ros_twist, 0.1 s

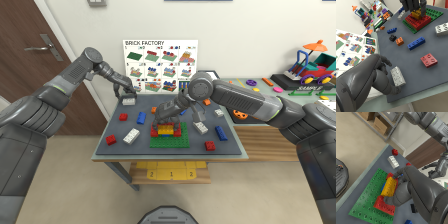R 456 9 57, 0 1 -100, 0 100 1, 39, tips 15 10 124, 15 82 125, 6 45 63, -10 43 56, -22 42 51. L 664 218 55, 0 0 -100, -7 100 0, 48, tips 15 -4 124, 15 -90 125, 7 -43 74, -10 -40 66, -21 -40 59. Base. Head 0 34. Camera 185 0 435, 70 0 -72, 0 -100 0

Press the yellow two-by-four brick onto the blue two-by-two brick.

right_twist: {linear: {x: 0.000, y: 0.000, z: 0.008}, angular: {x: 0.00, y: 0.00, z: 0.00}}
right_gripper: {position: 0.039}
right_thumb: {thumb_x: -0.003, thumb_y: -0.048, thumb_z: 0.000}
right_index: {index_x: -0.004, index_y: 0.045, index_z: 0.000}
right_middle: {middle_x: 0.000, middle_y: 0.000, middle_z: 0.000}
right_ring: {ring_x: 0.000, ring_y: 0.000, ring_z: 0.000}
right_little: {little_x: 0.000, little_y: 0.000, little_z: 0.000}
left_twist: {linear: {x: 0.000, y: 0.002, z: -0.049}, angular: {x: 0.00, y: 0.00, z: 0.00}}
left_gripper: {position: 0.048}
left_thumb: {thumb_x: 0.000, thumb_y: 0.000, thumb_z: 0.000}
left_index: {index_x: 0.000, index_y: 0.000, index_z: 0.000}
left_middle: {middle_x: 0.000, middle_y: 0.000, middle_z: 0.000}
left_ring: {ring_x: 0.000, ring_y: 0.000, ring_z: 0.000}
left_little: {little_x: 0.000, little_y: 0.000, little_z: 0.000}
cmd_vel: {linear: {x: 0.000, y: 0.000}, angular: {z: 0.00}}
head: {pan: 0.00, tilt: 0.00}
